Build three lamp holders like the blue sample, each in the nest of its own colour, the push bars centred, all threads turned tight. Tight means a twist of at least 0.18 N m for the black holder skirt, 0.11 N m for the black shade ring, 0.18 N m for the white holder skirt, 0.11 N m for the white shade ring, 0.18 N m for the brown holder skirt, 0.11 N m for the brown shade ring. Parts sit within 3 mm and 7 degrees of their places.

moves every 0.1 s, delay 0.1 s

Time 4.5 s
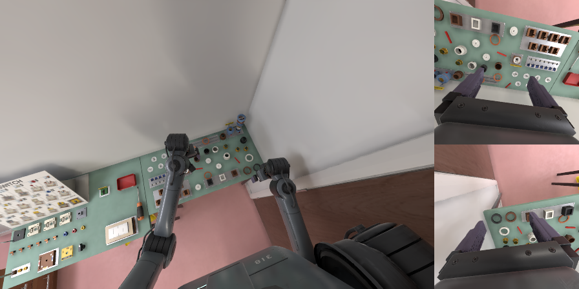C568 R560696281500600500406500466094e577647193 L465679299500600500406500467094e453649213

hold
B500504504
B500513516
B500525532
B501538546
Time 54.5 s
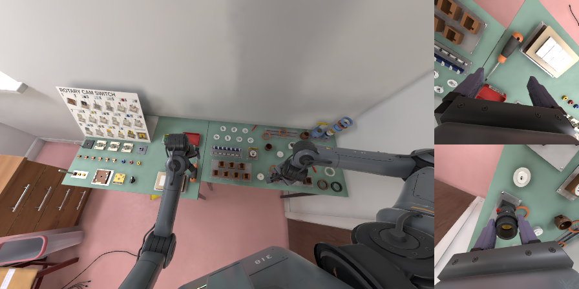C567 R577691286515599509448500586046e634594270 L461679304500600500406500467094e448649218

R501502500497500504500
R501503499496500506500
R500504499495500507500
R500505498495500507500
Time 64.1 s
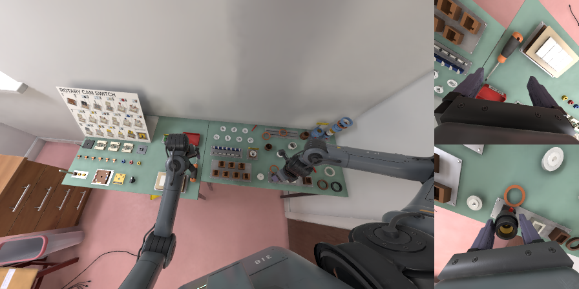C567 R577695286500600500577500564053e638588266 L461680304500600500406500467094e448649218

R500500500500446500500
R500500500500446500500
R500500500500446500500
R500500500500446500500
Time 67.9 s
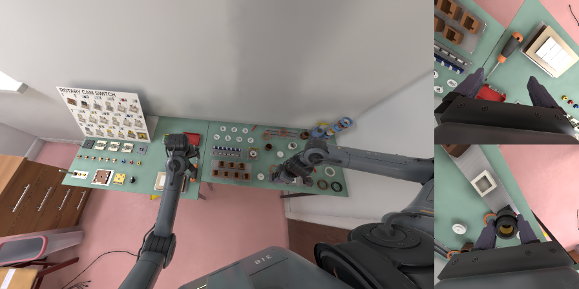C567 R577695286500600500436500423045e639589265 L461679304500600500406500467094e448649218

R501500500500554500500
R501500500500554500500
R501500500500554500500
R501500499500551500500
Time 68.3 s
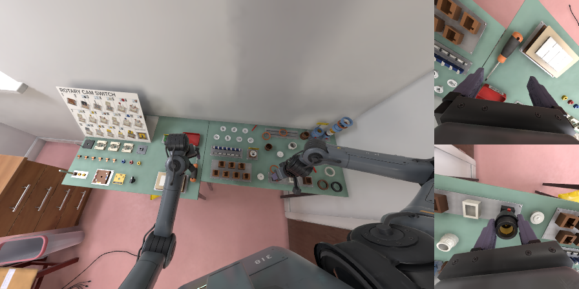C567 R577695286500600500400500495045e639589265 L461679304500600500406500467094e448649218

R501500499500535500500
R501500500500517500510
R501500500499506500508
hold
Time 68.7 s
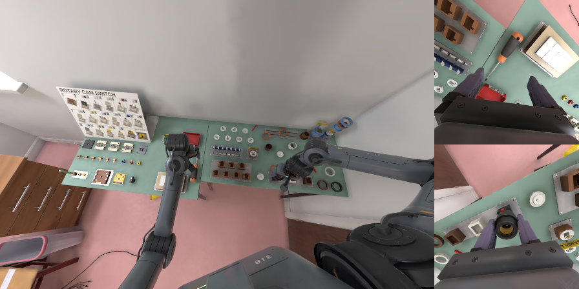C567 R580692287500600500408500539045e641587265 L463677305500600500405500468094e450646219

hold
hold
hold
hold
hold
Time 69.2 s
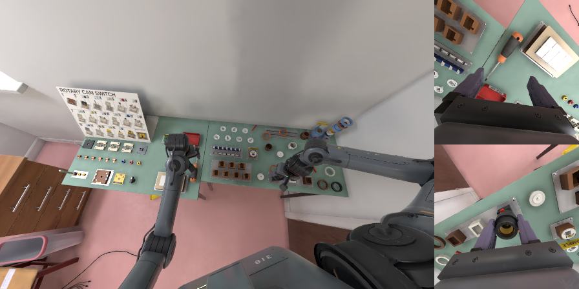C567 R577695286500600500408500538052e639589264 L461679304500600500406500467094e448649218

R499500500500497500500
R499500500500478500500
R500500500500457500500
R500499500500448500500
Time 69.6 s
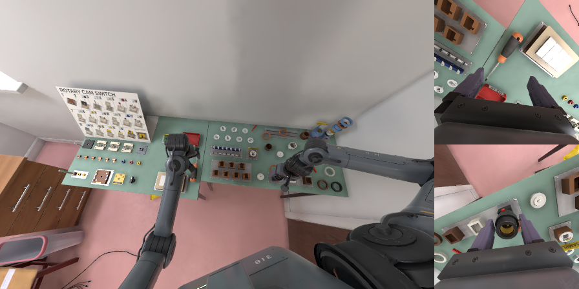C567 R577695286500600500401500516053e639589265 L461679304500600500406500467094e448649218

R500499500500447500500
R500500500500446500500e499497503
R500501500500446500500
R500500501500446500500
